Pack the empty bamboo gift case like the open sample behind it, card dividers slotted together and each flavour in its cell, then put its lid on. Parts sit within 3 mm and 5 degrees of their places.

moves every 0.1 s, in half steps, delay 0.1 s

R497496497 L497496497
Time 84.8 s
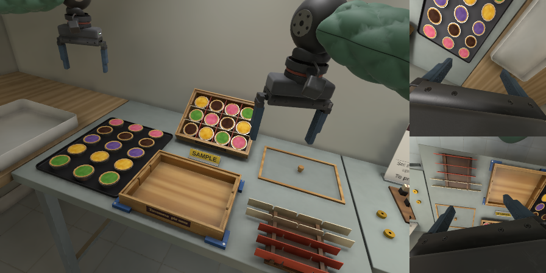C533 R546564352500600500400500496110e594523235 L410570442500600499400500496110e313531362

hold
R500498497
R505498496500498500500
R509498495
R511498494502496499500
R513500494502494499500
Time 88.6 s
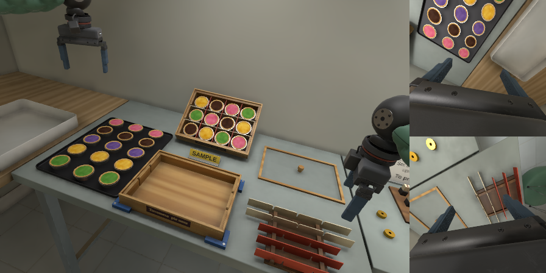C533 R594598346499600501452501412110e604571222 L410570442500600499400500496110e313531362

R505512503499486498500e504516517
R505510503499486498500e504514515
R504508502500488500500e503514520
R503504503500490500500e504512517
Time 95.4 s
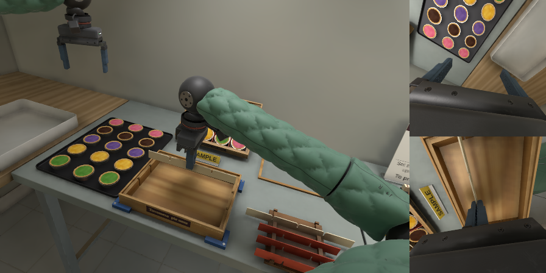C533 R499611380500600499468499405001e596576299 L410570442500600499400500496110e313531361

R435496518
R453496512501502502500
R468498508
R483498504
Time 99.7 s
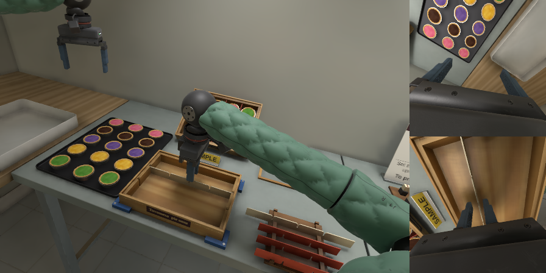C533 R505617378500600500468500405024e598578294 L410570442500600499400500496110e313530362

R593486456
R596498454499498498500
R596500457
R594498458
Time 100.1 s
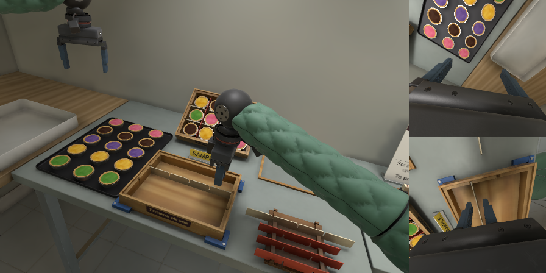C533 R525613369500600500468500405024e604577273 L410570442500600499400500496110e313531362

R597498455
R599498454
R597498455e505502417
R597500455500500500500e502506422
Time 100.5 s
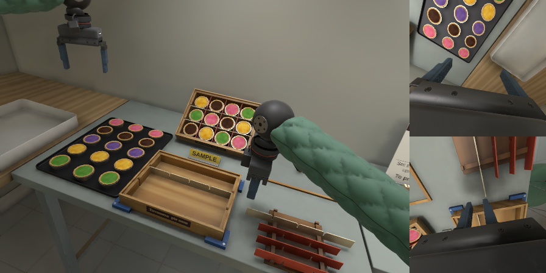C533 R546613360500600500468500405024e607576251 L410570442500600499400500496110e313531362

R597500455e498508424
R596498457e495498430
R597498455e493496434
R591498457500498500500e493500444
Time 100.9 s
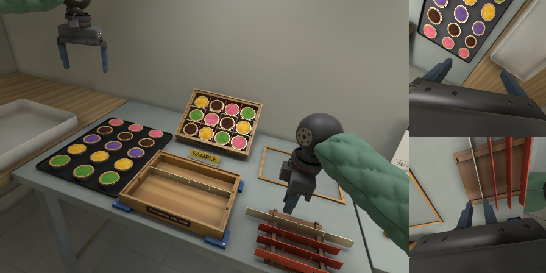C533 R568614351500600500468500405024e606577231 L410570442500600499400500496110e313531362

R587498458
R577498464
R563498470
R547496478
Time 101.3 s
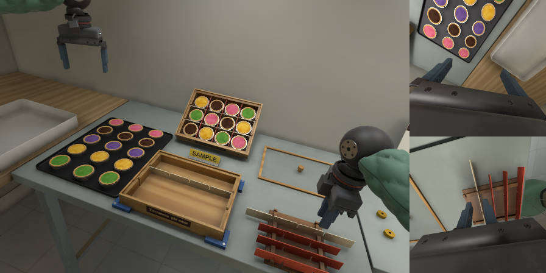C533 R586614342499600500469500405024e604576218 L410570442500600499400500496110e313531362

R529496485
R514496492
hold
hold
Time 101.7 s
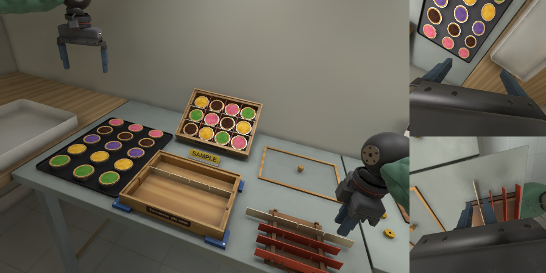C533 R594614339499600500469500405024e603576214 L410570442500600499400500496110e313531362

hold
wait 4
R474502506
R446508515
R423514523e509502544
